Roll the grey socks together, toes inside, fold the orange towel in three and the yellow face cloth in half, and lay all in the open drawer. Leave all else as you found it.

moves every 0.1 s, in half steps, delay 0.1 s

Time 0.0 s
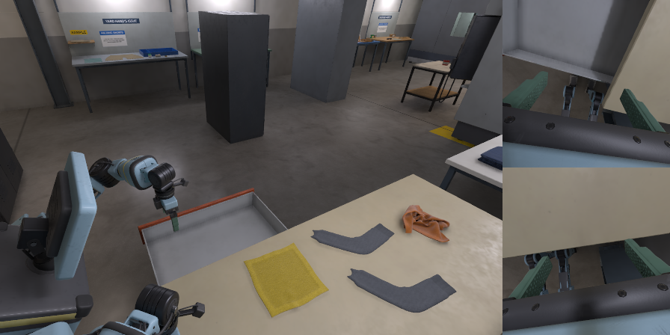C531 R453694336500600501555500417110e423643264 L425684444500600500555500416110e357648476

hold
R500496500 L500496500
R500488500e496486499 L500486500e507510504
R498474499e494470500 L498474499e513510504
R498464499e494458500 L498464499e512500502
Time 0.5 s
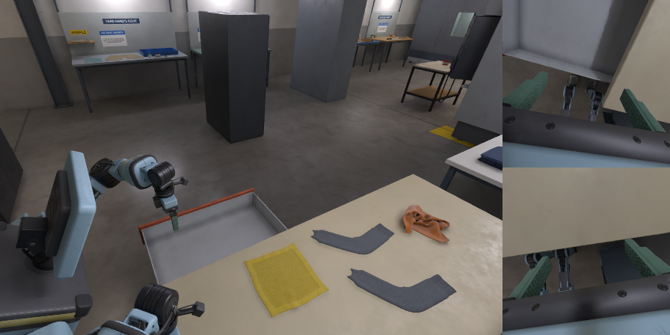C531 R452691336501600501555500417110e422640264 L425680444500600500554500416110e359649477

R500456500e493452502 L500456500e511488497
R500446500501500498500e491450501 L500446500e511482493
R500448500e491452501 L500448500e509478492
R500454500e493454502 L500454500503500499500e506474494
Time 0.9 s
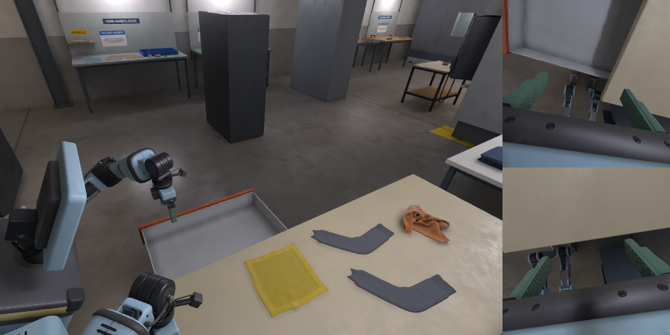C531 R452680336502600501555500417110e420629264 L425669444500600500555500416110e361645475

R500458500e495454503 L500460500e504474495
R500458500e495454503 L500458500500500500500e504472495
R500458500e495454503 L500456500e504470493
R500456500e495456503 L500456500e502466492
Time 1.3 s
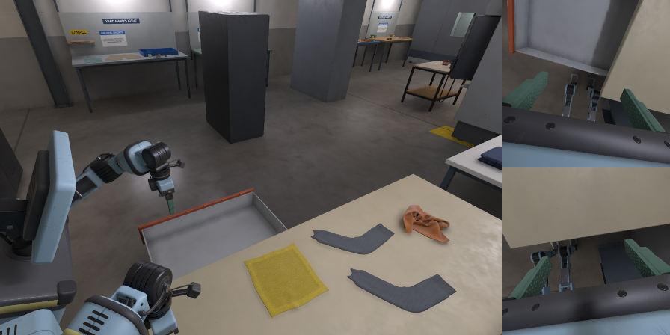C531 R452671336501600501555500417110e419619265 L425660444501600501555500416110e362639474

R500460500e496458501 L500460500e500464494
R500460500e496456501 L500460500e497462495
R500458500e494454500 L500460500e496460494
R500458500e494454500 L500460500e496458492
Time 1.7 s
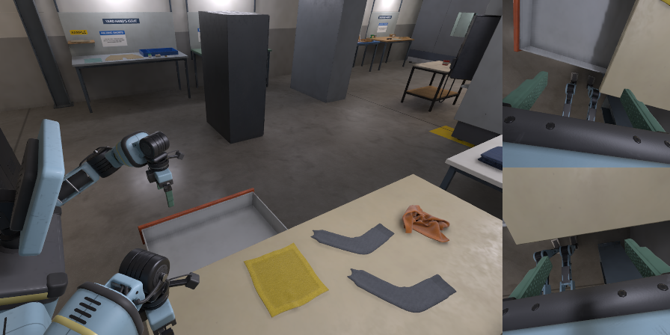C531 R452662336501600501555500417110e418609265 L425651444501600501555500416110e361631472

R500458500e496454501 L500458500e496458492
R500458500e496452501 L500456500e496458492
R500456500e493450502 L500456500e497456491
R500462500e495452503 L500464500e496460492
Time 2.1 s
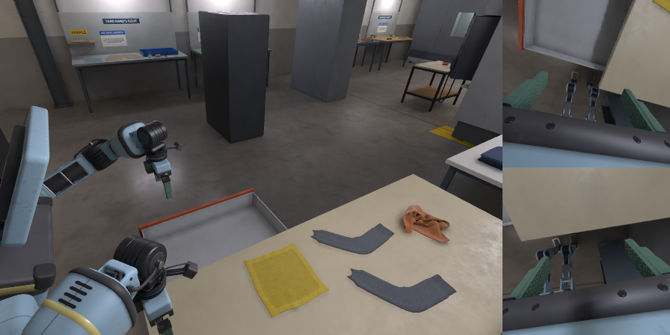C531 R452652335502600501555500417110e417599265 L425642444501600501555500416110e361622470

R500470500e497454503 L500472500e496464494
R502480501499500502500e501460503 L502482501e495472496
R504494501e503478503 L504496501499500502500
hold
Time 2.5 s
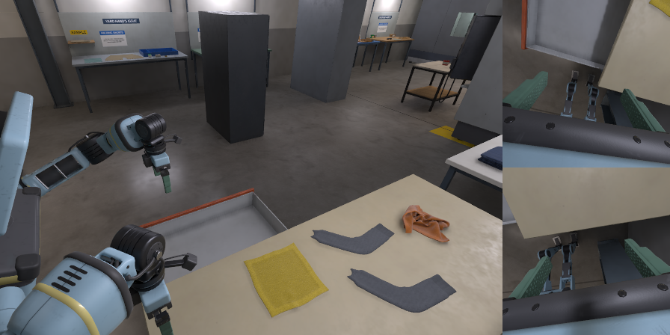C531 R453648336501600501555500417110e417591266 L425637444500600501554500416110e360616469

R500502500
L498494499
hold
hold
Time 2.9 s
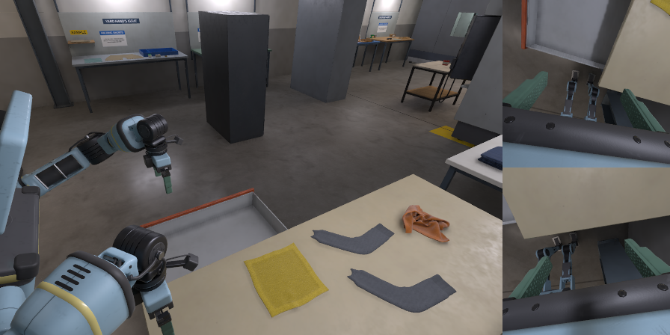C531 R452649336501600500555500417110e417591266 L425638444500600500554501416110e360616469

B501501502
B504504508
B509508515
B513512522
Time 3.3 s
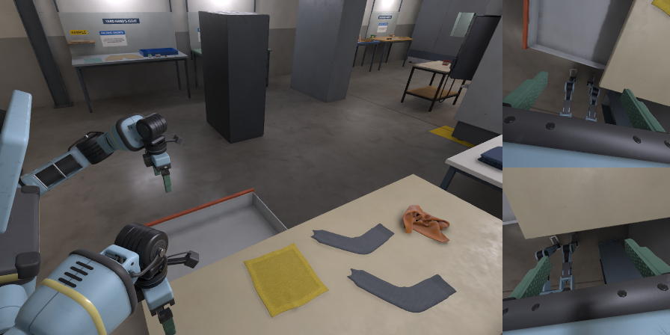C531 R453648340501600501557500418110e420591271 L423638448500600501556501417110e358616472

L502500507 B517516529
B521519536
B524522542
B527526547
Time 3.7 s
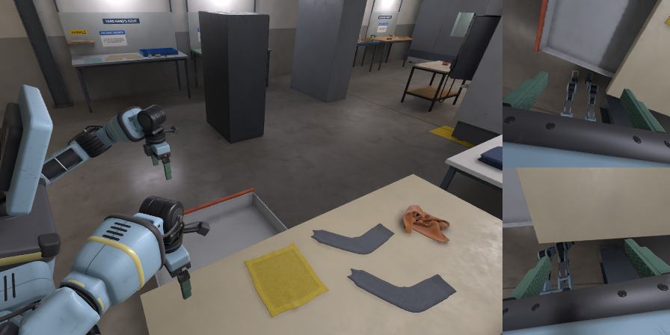C531 R457648365501600501565500424110e430591292 L416638470500600501565501424110e349616486

B530529552
B533532558
B535534563
B537537566
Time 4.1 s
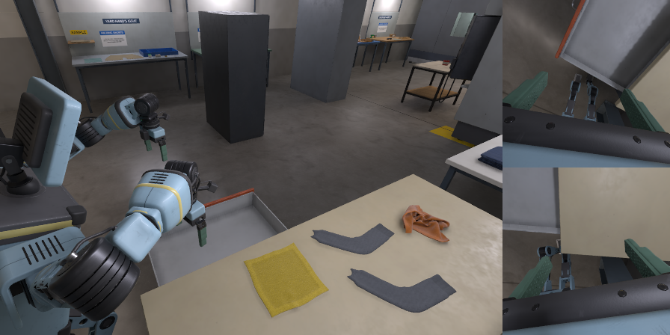C531 R457648407500600501577500437110e444591331 L400638503500600500577501436110e330616508

B538539569
B539540571
B541541574
B542542575
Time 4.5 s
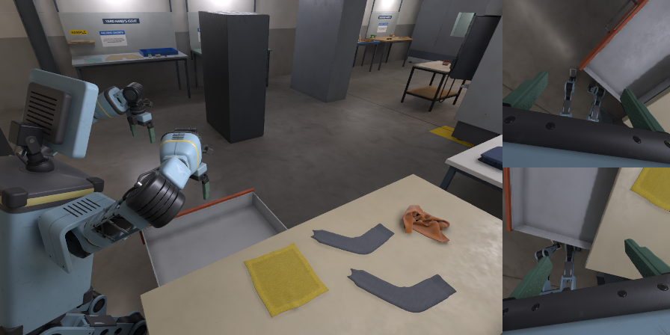C531 R447648458500600501589500454110e450591381 L370638540500600500589501453110e301616530

B542542576
B541542575
B541541575
B540541573
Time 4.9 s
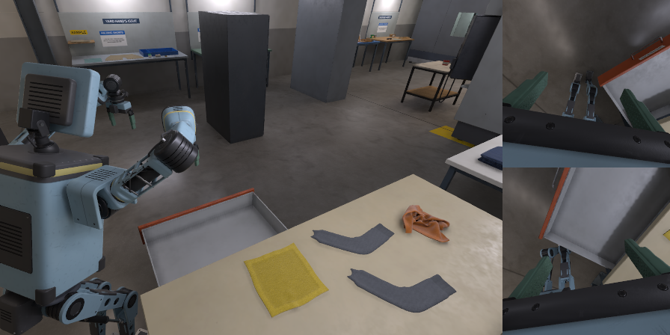C531 R425648509500600500597500476110e446591434 L332638571500600500597500475110e267616546

B539540571
B538538568
B536535564
B534533560
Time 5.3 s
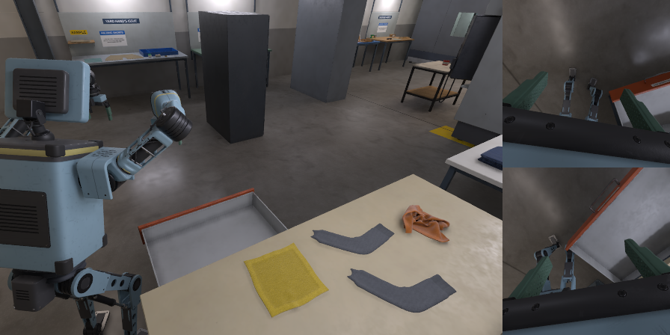C531 R396648550500600500600500496110e431591480 L292638592500600500600500495110e233616553

B531531556
B529528551
B526524546
B522521539
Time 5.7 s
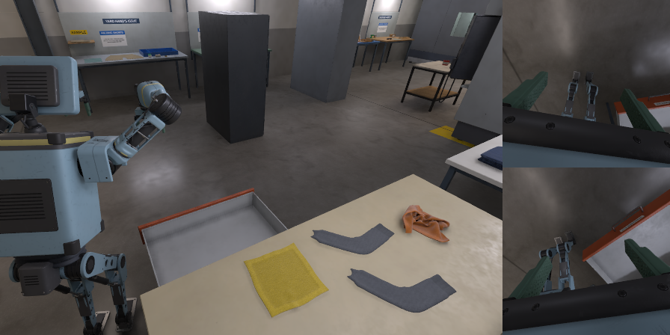C531 R368648576500600501599500512110e414591513 L259638601500600500599500511110e207616554

B519517533
B515514526
B511510520
B507507512
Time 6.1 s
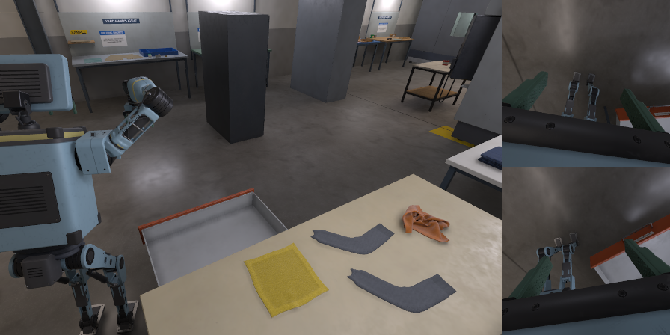C531 R352648588500600501598500520110e403591529 L241638604500600500598500519110e194616553

hold
B503500499
B507497494
B513495489
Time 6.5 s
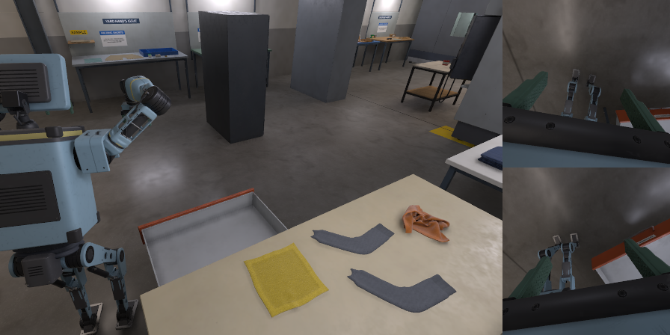C531 R351648589500600501598500520110e402591531 L240637605500600500598500519110e193616554

B519494484
B524492480
B529490475
B534488470
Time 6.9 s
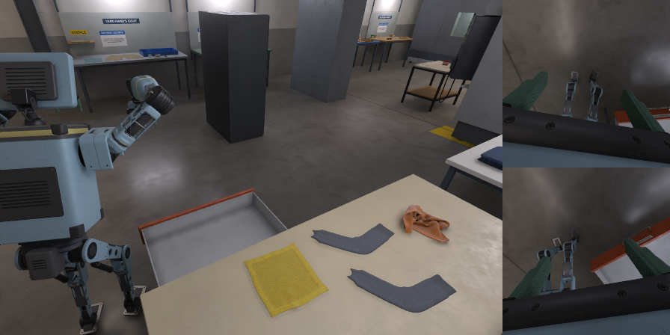C531 R359648596500600501599500514110e407591534 L249638618500600500599500513110e199616570

B539487466
B544485462
B548483459
B551481455
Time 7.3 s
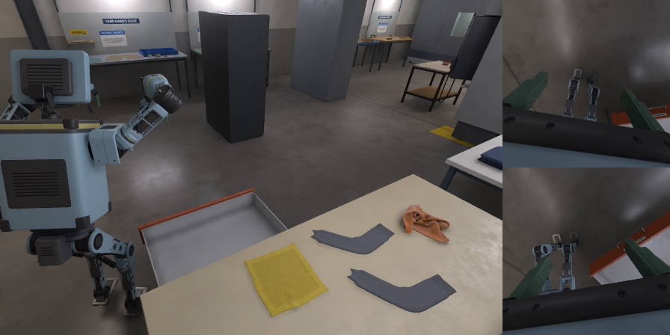C531 R372648604500600501600500505110e413591537 L265638637500600500600500504110e209616590

B554479452
B558478449
B561477446
B564476444
